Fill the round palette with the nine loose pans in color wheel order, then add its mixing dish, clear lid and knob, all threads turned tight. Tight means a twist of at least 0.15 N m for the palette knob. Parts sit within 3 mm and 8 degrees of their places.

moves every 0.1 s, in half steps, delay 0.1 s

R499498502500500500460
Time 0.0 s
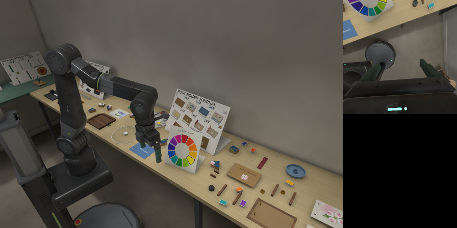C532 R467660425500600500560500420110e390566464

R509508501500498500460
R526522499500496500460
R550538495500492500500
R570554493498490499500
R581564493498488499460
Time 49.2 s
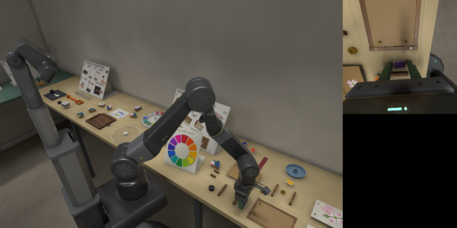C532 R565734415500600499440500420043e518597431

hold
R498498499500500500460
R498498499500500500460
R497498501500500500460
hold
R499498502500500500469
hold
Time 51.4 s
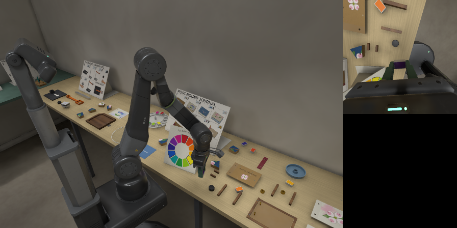C532 R518709442500600499461500408031e475569443

R404500563502488501500
R406500567502488501500
R408500571502488501500
R412500576502488501500
R417500580503488502500
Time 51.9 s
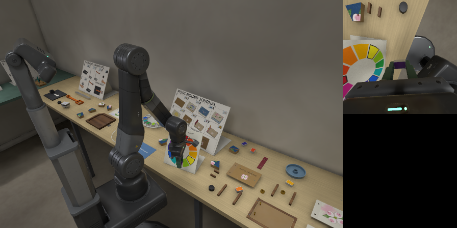C532 R493709460501600499472499404031e459566448

R419500584502488504500
R422500586501488503500
R425500590502488501500
R430500593502488501500
R434500598501488503500
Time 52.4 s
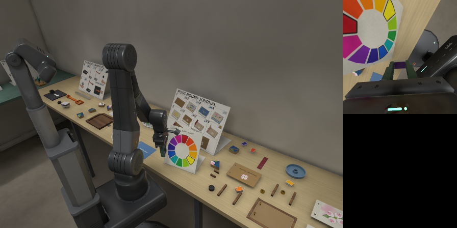C532 R473709482501600499483500401031e447565455

R439500601501488503500
R444500604501488503500
R450500606502488501500
R456500609502490501500
R459500611502488501500
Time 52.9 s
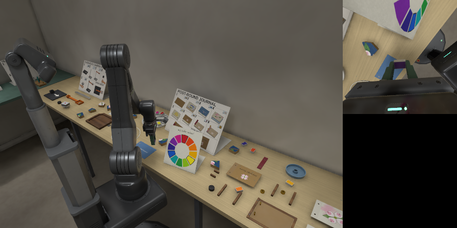C532 R457709509501600499494499400031e440569467

R466500610502488501500
R471500611502488501500
R475500611502488501500
R478500610502488501500
R482498611500488500500
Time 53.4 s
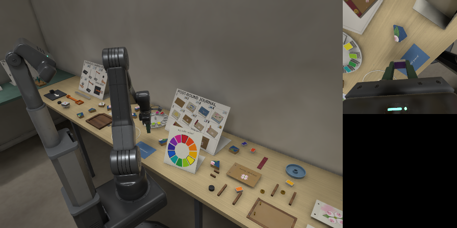C532 R449709539501600499505499400031e436576483

R489498612500488500500
R493500612502488501500
R496500612502488501500
R498498611502488501500
R500498612502488501500
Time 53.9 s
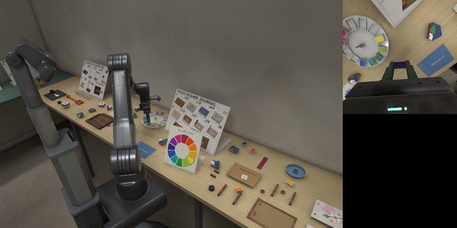C532 R446709569500600499516499401031e434588499

R500498612502488501500
R500500612501488498500
R498500611501488498500
R497502613502488501500
R500514609502488501500
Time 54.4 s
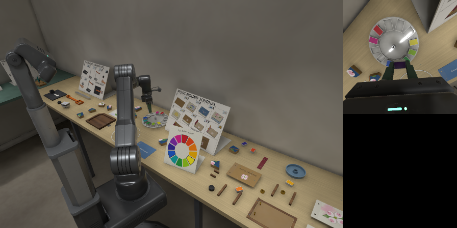C532 R446709600501600499527499404031e434606517

R501534603502488501500
R500552582503490499500
R500564551503490499500
R498558527503492499500
R498540511
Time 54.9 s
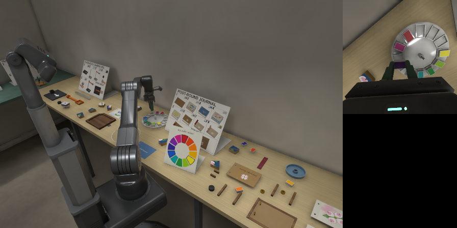C532 R446722621500600499537499407031e434636532

R499520502502498501500
R499508497
hold
hold
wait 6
R501496494
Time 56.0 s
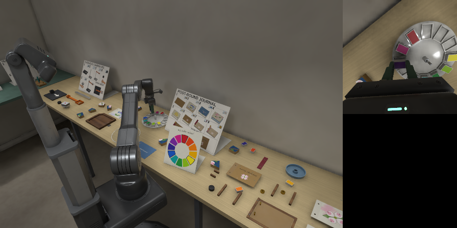C532 R446726622500600500538500407031e434641534

hold
hold
hold
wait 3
R499506497500498500500
R498514499500494500500
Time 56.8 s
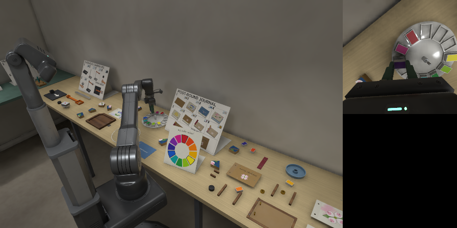C532 R446726622500600500538500408031e434640534

R498516499
R499514497
R499512497
R499508497
R499504497
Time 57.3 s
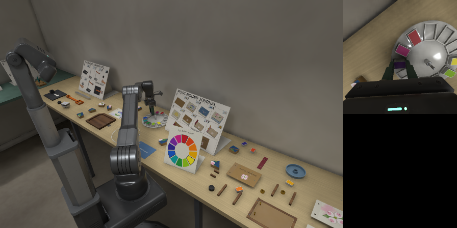C532 R446731622500600500540500409031e434643535

hold
hold
R499500497500500500512
hold
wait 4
R500484496
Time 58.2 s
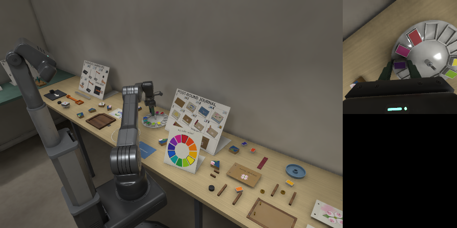C532 R446731622500600500540500409043e433643535

R500462496500502500500
R501432494501506498500
R505406491501510498500
R512394479500512500500
R521396466500514500500
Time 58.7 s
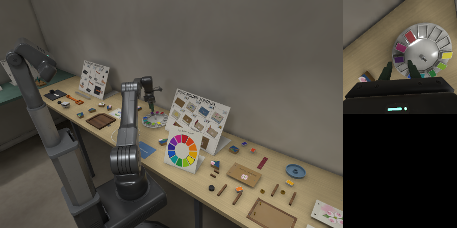C532 R446719621501600500537500407043e434635532

R532410447500514500500
R545432429501514498500
R553458415500514500500
R557478408500514500500
R561492406498514499500
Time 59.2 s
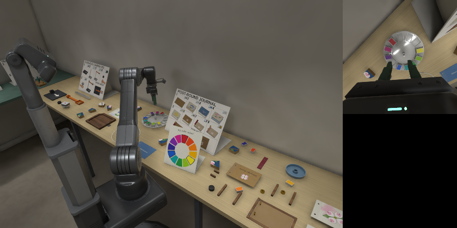C532 R456699606501600501524500403043e439610520

R559496405499514497500
R559498405499514497500
R560496403498514499500
R562498404500514500500
R561498406500514500500
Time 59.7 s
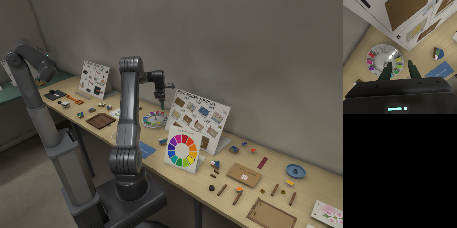C532 R472698582502600500512500401043e447593505

R563498407498514499500
R565498408499514497500
R565498408499514497500
R565496408500514500500
R568496410500514500500
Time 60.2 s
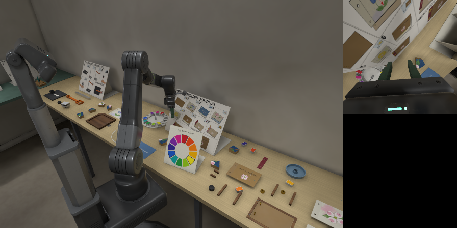C532 R489698557503600500498500400043e454583492

R570498411498514499500
R571498412498514499500
R572498415499514497500
R572498415499514497500
R574498416499514497500
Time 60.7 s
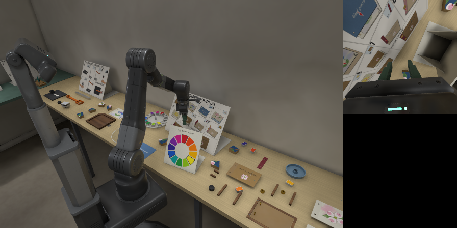C532 R508698535503600500485500401043e463578481

R576498417500514500500
R577500418500514500500
R579498419498514499500
R580498422499514497500
R580498425499514497500
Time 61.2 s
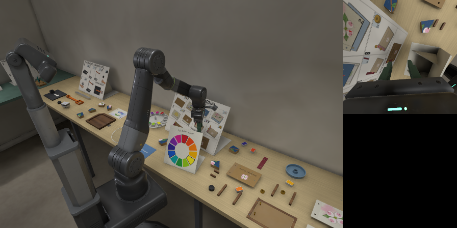C532 R529698513503600499473500404043e473577472

R580498425498514499500
R582498426498514499500
R584498427499514497500
R585498428499514497500
R586500430498514499500
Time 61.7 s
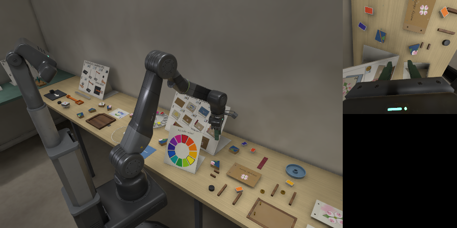C532 R552697493504600499460500408043e485579465

R587498433498514499500
R589498434499514497500
R589498434499514497500
R590498435498514499500
R591498438498514499500
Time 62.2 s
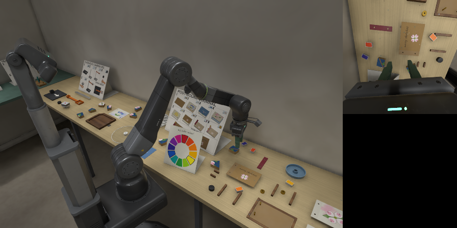C532 R576697476504600498449500414043e499586459

R590498440499514497500
R590498440499514497500
R590498440499514497500
R590500440498514499500
R590500440498512499500
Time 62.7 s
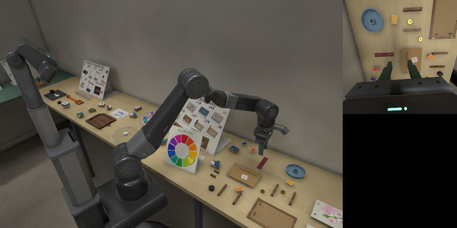C532 R601697459504600496438500422043e515598453

R590510440499512497500
R585526444501514498500
R573550453501514498500
R558576462499514497500
R537586473498514499500
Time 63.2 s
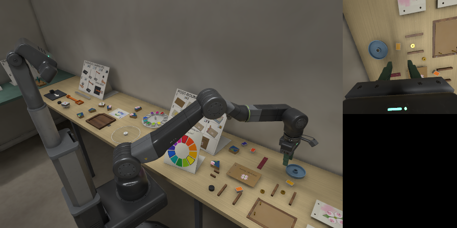C532 R624703444504600496429500430043e532619447

R519580488498512499500
R508562495499508497500
R499542497499506497500
R498524499
hold
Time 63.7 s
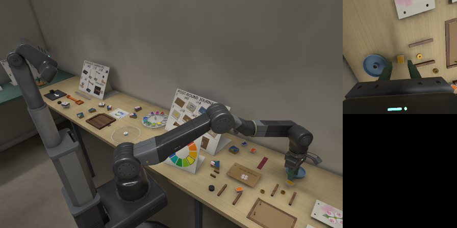C532 R630722440504600495422500437043e539634446

hold
hold
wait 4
R496498502
R495498504
hold
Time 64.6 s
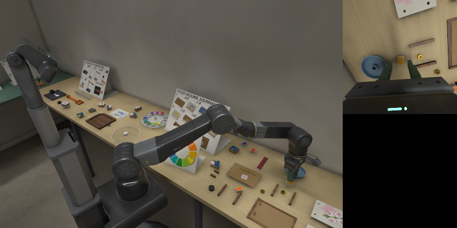C532 R630723441504600494422500437043e539635446

hold
hold
R494502499500502500491
R491510499
R493520500
R495528501
